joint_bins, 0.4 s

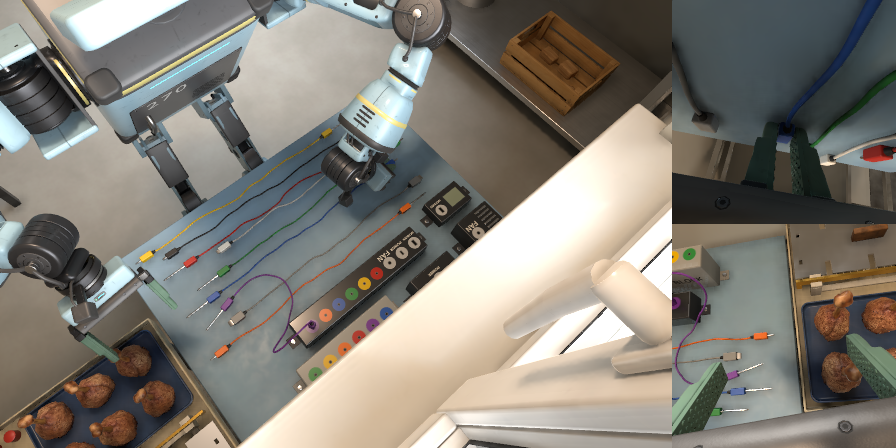R joints 140 81 -105 134 70 -69 52, 476 -335 194, 57 6 -82, 10 -99 0, 110. L joints 128 25 -132 108 80 -96 -7, 444 285 16, 0 71 -71, -100 0 0, 14. Torso joints 377. Base. Camera 780 -191 991, -28 27 -92, 64 77 3

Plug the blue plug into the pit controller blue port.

128 128 128 128 128 128 128 255 134 136 133 135 130 130 127 0 128 128 128 128
